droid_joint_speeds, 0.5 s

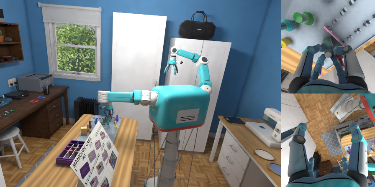R joints 131 53 -87 83 -48 104 151, 395 -141 523, 0 0 -100, 0 100 0, 126, tips 0 -73 123, 72 0 123, 0 72 123, -72 0 123. L joints 50 76 -64 91 -95 73 89, 443 467 76, 0 1 -100, 45 89 1, 22, tips 0 18 123, 18 0 123, 0 -17 124, -18 0 123. Torso joints 564. Base. Camera -978 747 824, 87 -37 -33, -36 -93 8

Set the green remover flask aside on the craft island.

[0.00, 0.00, 0.00, 0.00, 0.00, 0.00, 0.00, 0.00, 0.000, 0.000, 0.000, 0.000, 0.000, 0.000, 0.000, 0.000, 0.000, 0.000, 0.000, 0.000, 0.00, 0.00, 0.00, 0.00, 0.00, 0.00, 0.00, 0.99, 0.000, -0.006, -0.001, -0.011, 0.000, -0.003, 0.000, 0.011, -0.004, 0.014, 0.000, -0.003, 0.000, 0.000, 0.000, 0.000]
